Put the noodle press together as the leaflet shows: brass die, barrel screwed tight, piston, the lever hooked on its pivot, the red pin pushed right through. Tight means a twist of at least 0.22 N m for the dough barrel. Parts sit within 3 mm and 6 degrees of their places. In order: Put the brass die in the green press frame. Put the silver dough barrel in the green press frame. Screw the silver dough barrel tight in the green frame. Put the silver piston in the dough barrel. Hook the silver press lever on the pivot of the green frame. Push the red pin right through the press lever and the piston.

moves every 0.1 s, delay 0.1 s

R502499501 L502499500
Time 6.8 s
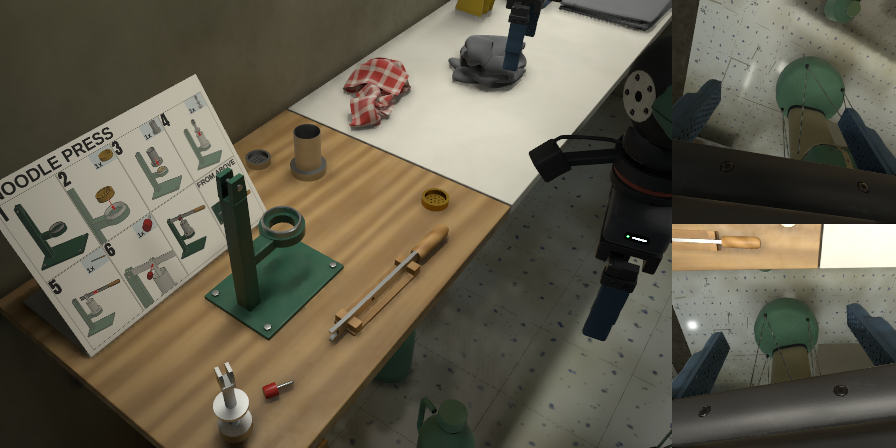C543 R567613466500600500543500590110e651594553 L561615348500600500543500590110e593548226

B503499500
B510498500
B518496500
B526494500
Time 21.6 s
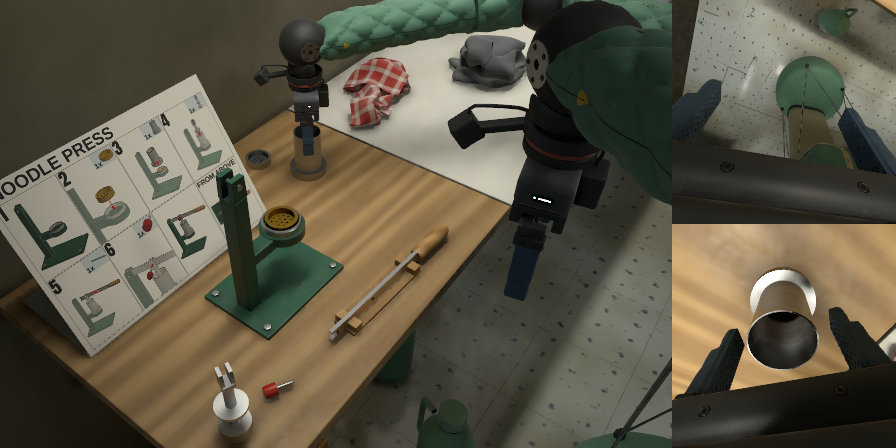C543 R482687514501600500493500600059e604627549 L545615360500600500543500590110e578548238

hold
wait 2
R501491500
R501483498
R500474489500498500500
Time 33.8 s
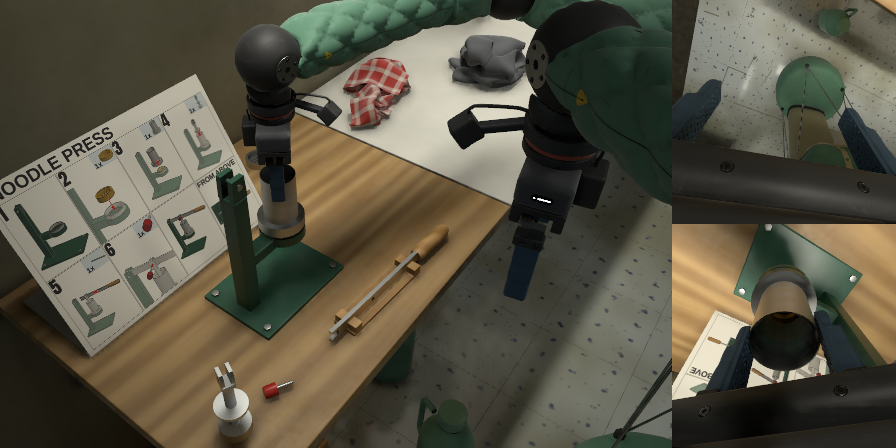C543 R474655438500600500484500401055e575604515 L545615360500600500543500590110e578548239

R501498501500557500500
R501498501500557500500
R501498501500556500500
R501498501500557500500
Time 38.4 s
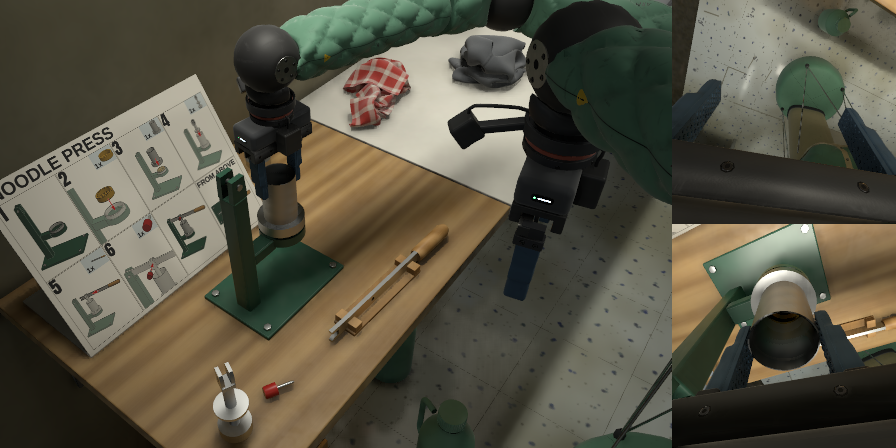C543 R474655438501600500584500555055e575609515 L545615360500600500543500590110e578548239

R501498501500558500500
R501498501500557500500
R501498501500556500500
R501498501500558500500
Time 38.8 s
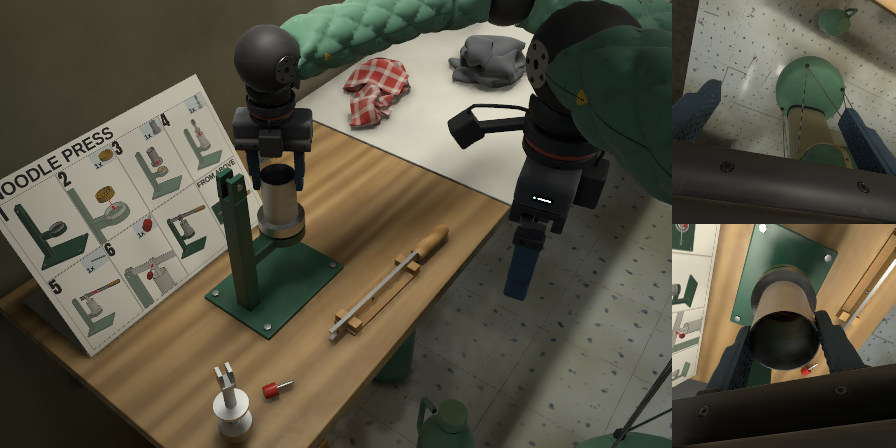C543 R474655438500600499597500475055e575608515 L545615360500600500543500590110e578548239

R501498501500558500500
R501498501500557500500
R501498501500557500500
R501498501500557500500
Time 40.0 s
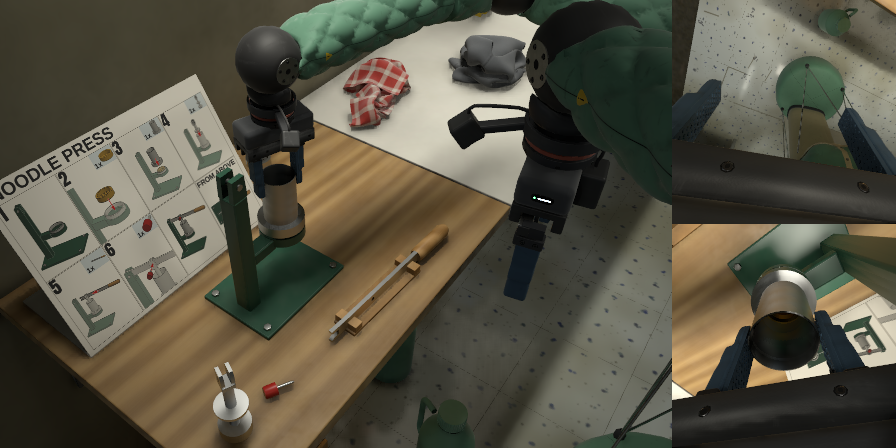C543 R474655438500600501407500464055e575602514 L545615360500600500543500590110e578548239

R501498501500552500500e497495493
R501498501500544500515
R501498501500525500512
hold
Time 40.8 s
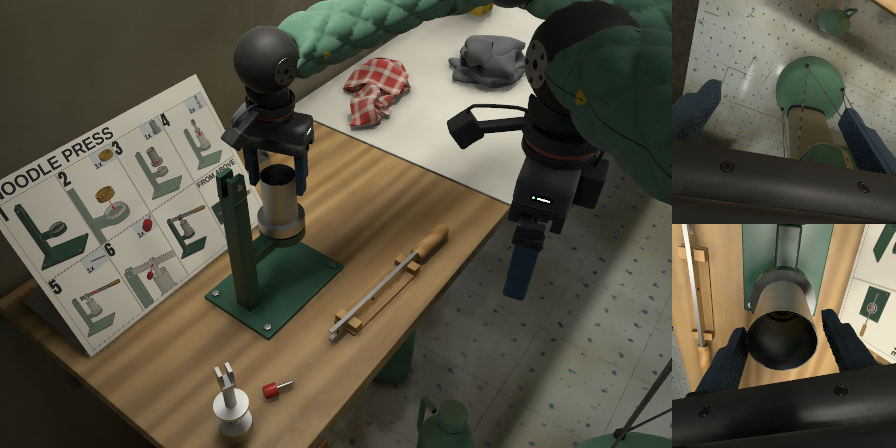C543 R474655438500600501404500529067e576600514 L545615360500600500543500590110e578548239

R502499501500454500500
R502499501499449500500
R501499500499447500500
R501498500500445501500
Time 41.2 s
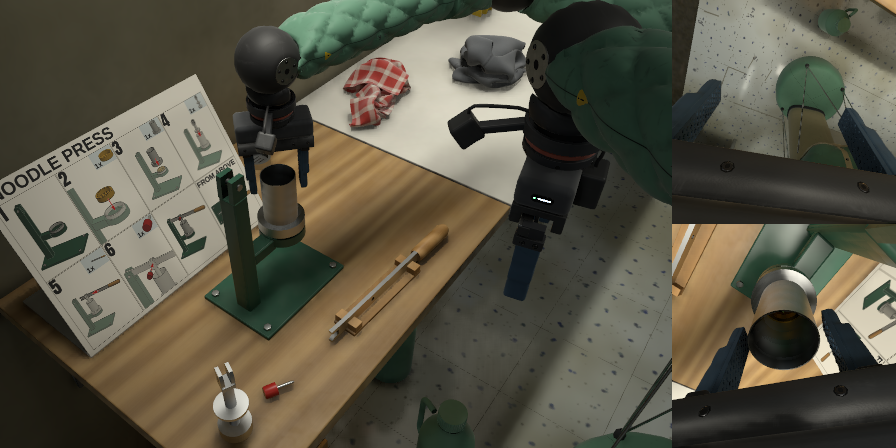C543 R474655438500600500408500461067e575603514 L545615360500600500543500590110e578548239

R502498500500445501500
R502498501500445500500
R502499501500446500500
R501499500500447500500
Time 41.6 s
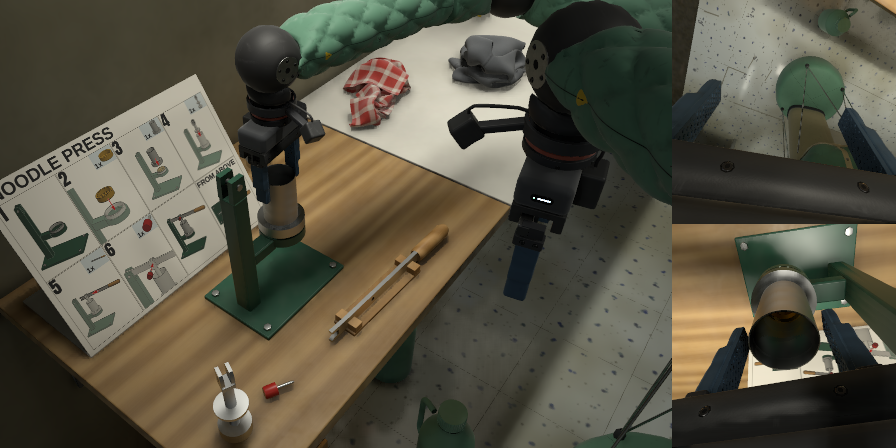C543 R474655438500600500465500406067e575605515 L545615360500600500543500590110e578548238

R501499500500445500500
R501498500500445500500
R502498501500445501500
R502498501500446501500
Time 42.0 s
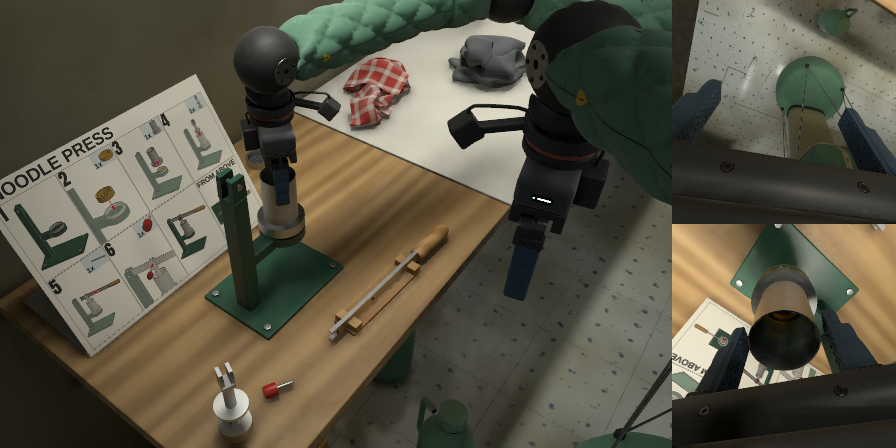C543 R474655438500600500543500410067e575607515 L545615360500600500543500590110e578548239

R502498501500446500500
R502498500500446500500
R501499500500447500500
R501499500500445500500
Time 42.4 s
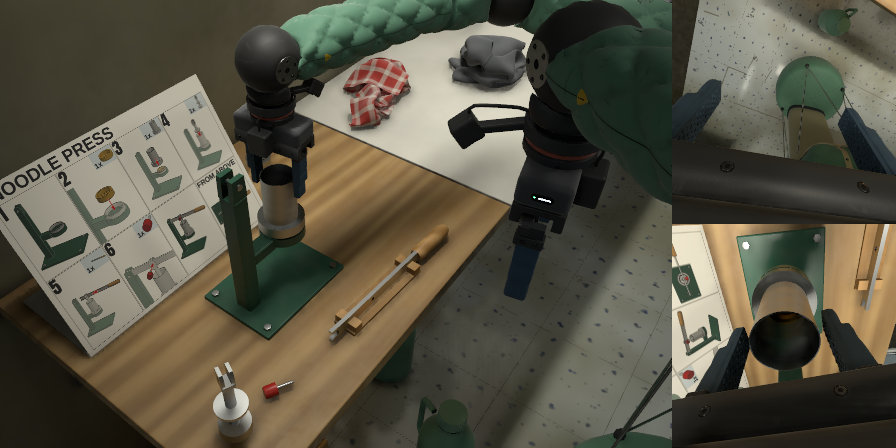C543 R474655438500600500595500468067e575609515 L545615360500600500543500590110e578548239

R502498500500446500500
R502498501500446500500
R502498501500445500500
R502499501500448500500
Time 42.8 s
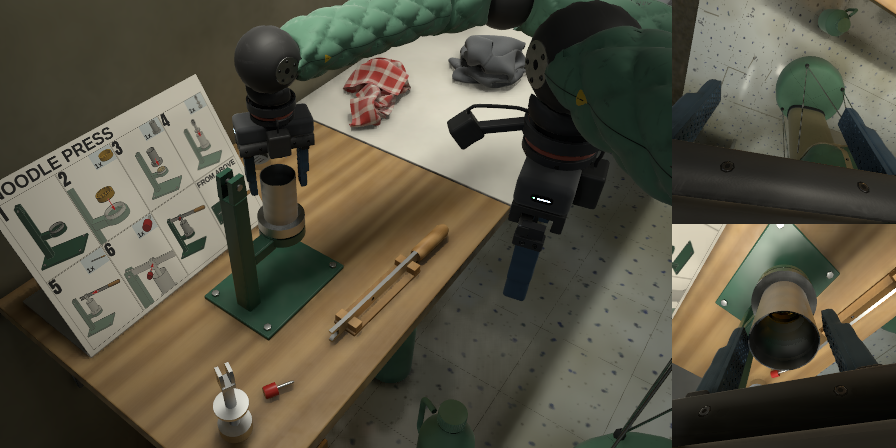C543 R474655438500600500589500546067e575610515 L545615360500600500543500590110e578548239

R501498500500450500500
R501498500500461500483
R502498500500479500500
hold
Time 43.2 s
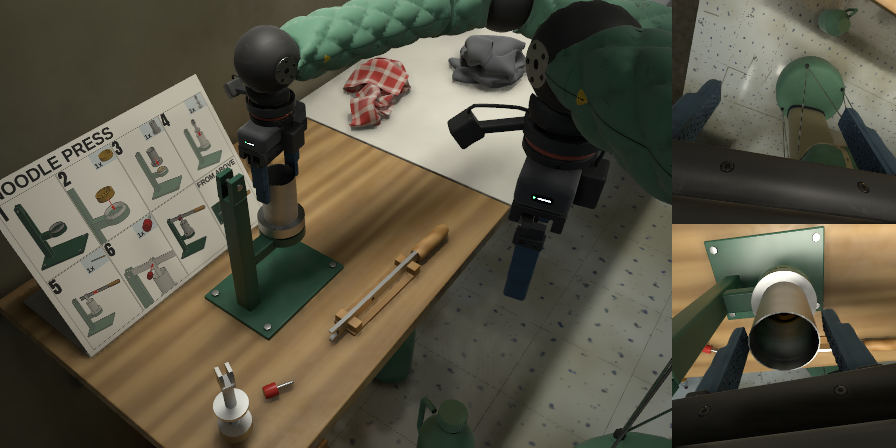C543 R474655438500600500543500590067e574611515 L545615360500600500543500590110e578548239

hold
hold
R501498501
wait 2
R501498501500516500500
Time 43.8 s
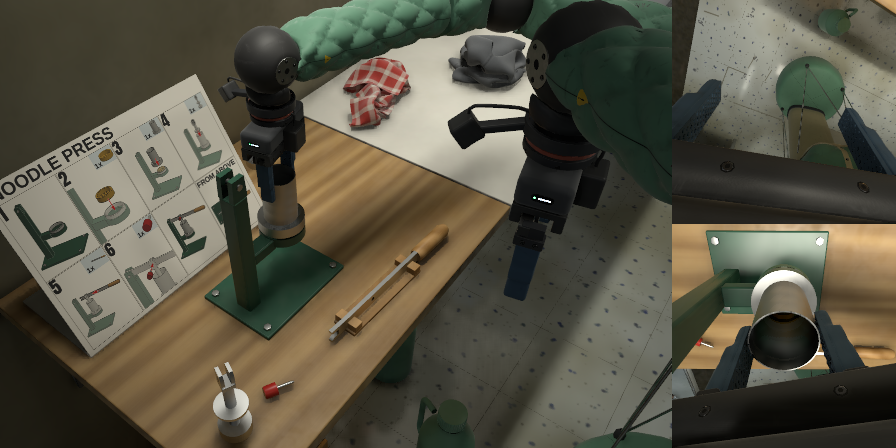C543 R474655438500600500541500591056e574611515 L545615360500600500543500590110e578548239

R501498501500532500500
R501498501500544500500e497497494
R501498501500551500500
R501498501500554500500
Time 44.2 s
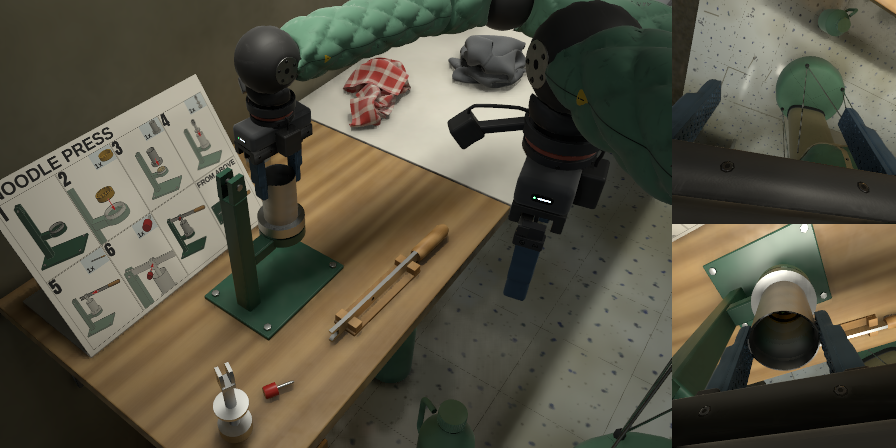C543 R474655438500600500585500552056e575609515 L545615360500600500543500590110e578548239

R501498501500553500500
R501498501500553500500
R501498501500553500500
R501498501500555500500
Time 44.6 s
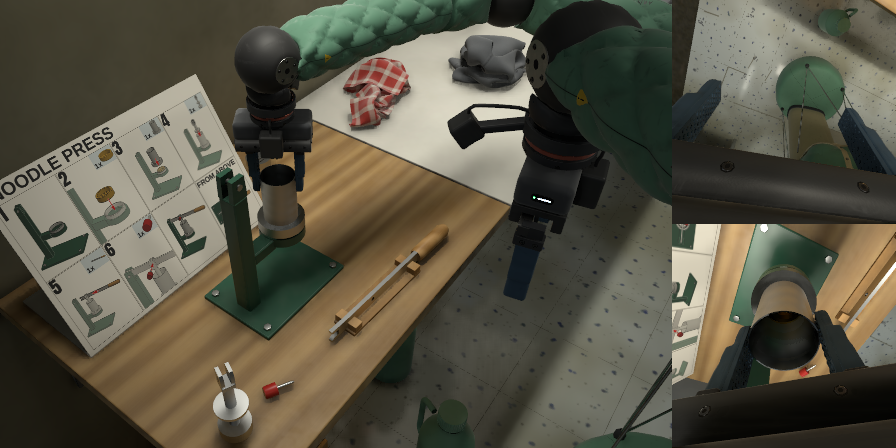C543 R474655438500600500597500478056e575608515 L545615360500600500543500590110e578548239

R501498501500555500500
R501498501500555500500
R501498501500554500500
R501498501500554500500
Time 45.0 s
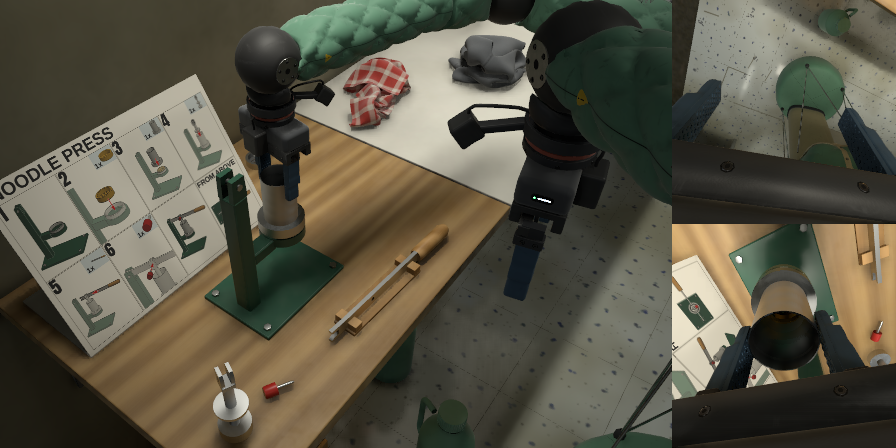C543 R474656438500600500551500414056e575607515 L545615360500600500543500590110e578548239

R501498501500554500500
R501498501500555500500
R501498501500554500500
R501498501500554500500
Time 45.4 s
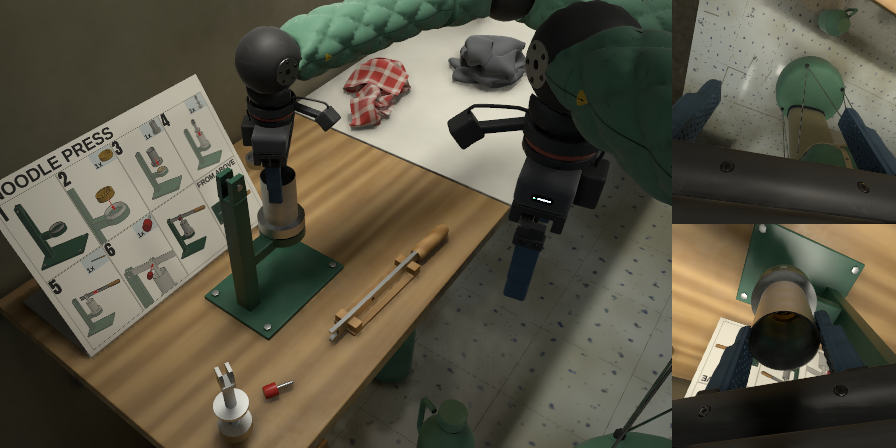C543 R474656438500600500475500403056e575605515 L545615360500600500543500590110e578548239

R501498501500554500500
R501498501500554500500
R501498501500553500500
R501498501500549500500
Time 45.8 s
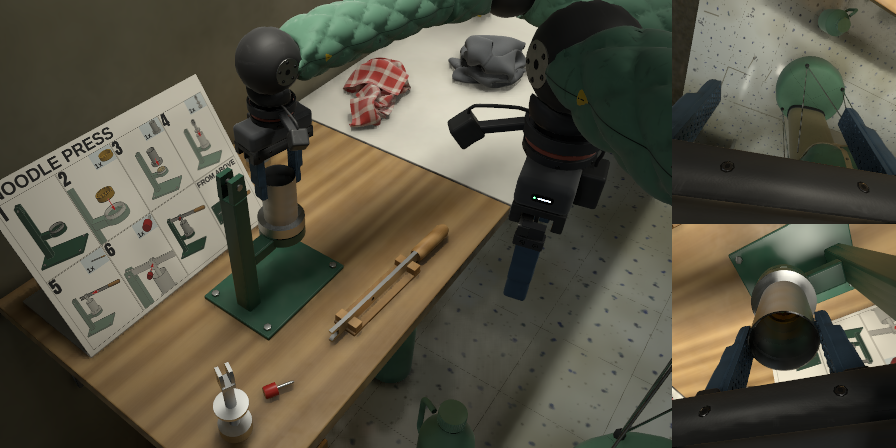C543 R474656438500600500414500450056e575604514 L545615360500600500543500590110e578548239

R501498501500542500500e497496494
R501498501500533500500
R501498501500526500500
R501498501500519500500
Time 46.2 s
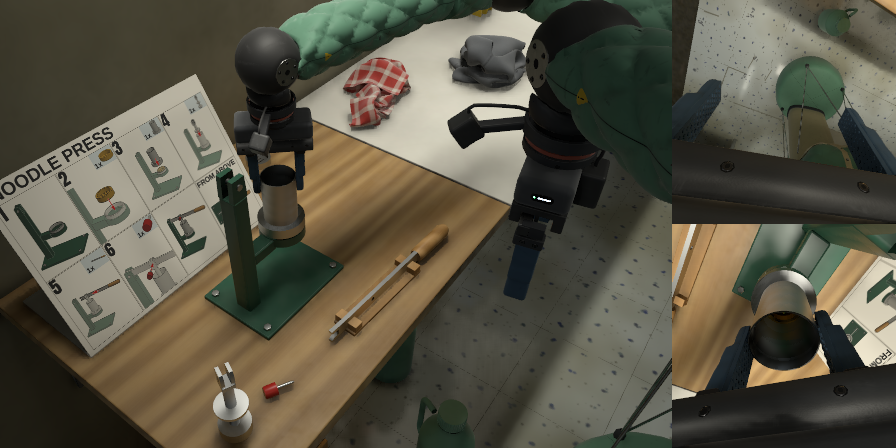C543 R474656438500600500400500497056e575601514 L545615360500600500543500590110e578547239

R501498501500514500500
R501498501500508500500
hold
hold
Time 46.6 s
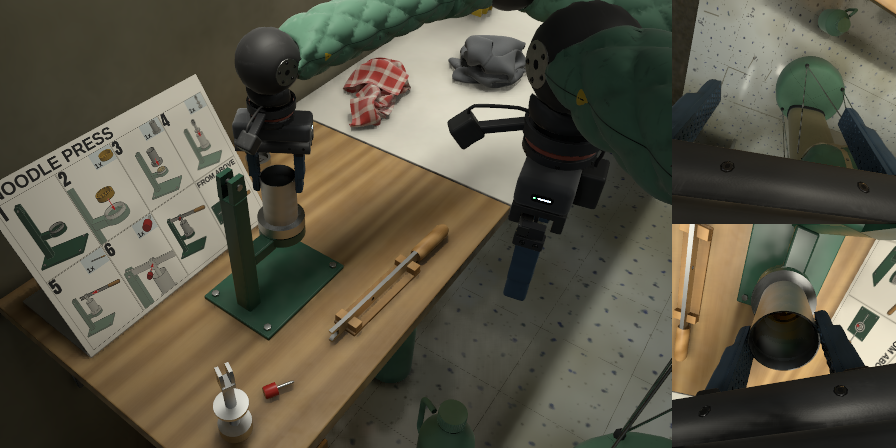C543 R474656438500600500400500509056e576601514 L545615360500600500543500590110e578547239

R501498501500508500500
R501498501500515500500
R501498501500515500500
R501498501500513500500
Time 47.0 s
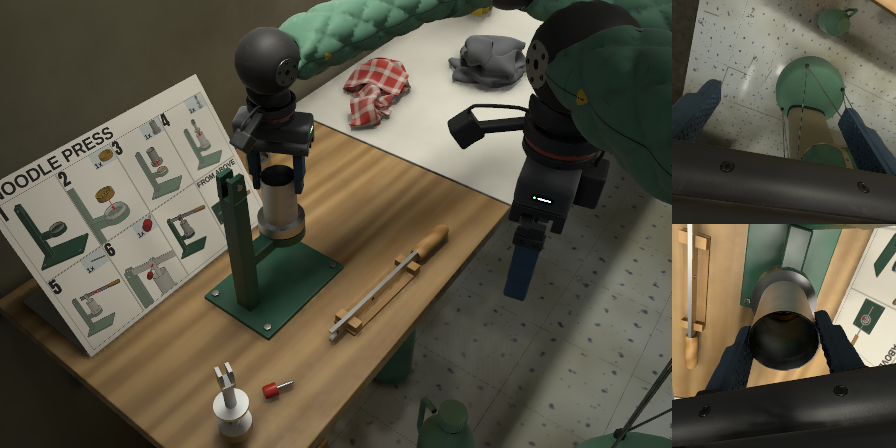C543 R474656438500600500403500523056e576600514 L545615360500600500543500590110e578547239

R501498501500509500500
hold
hold
R501498501500501500516
hold
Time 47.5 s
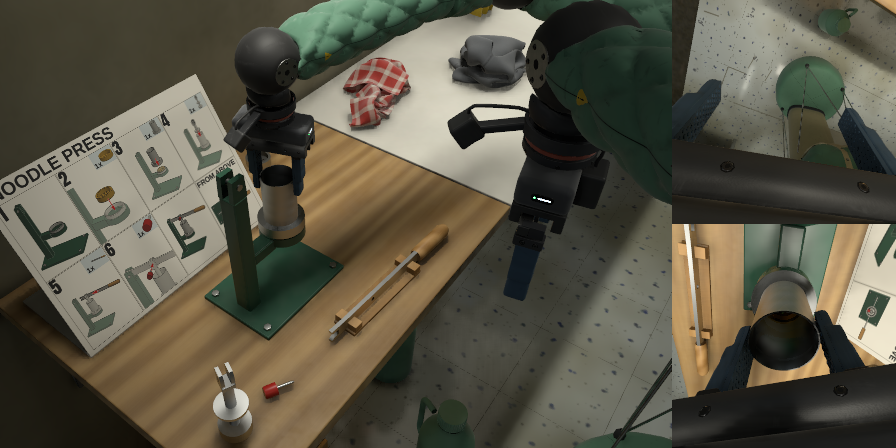C543 R474656438500600500404500529056e576600514 L545615360500600500543500590110e578547239

hold
hold
R502498500500501500500
R502491500
